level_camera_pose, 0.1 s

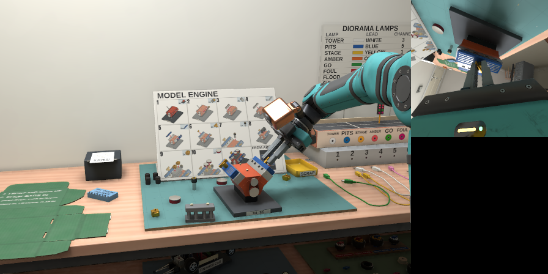R 180 342 1092, -68 71 -19, 59 38 -72, 11. Camera 473, 0 24 97, 100 1 0
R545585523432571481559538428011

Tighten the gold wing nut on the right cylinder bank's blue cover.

R545585523431571482521496402000
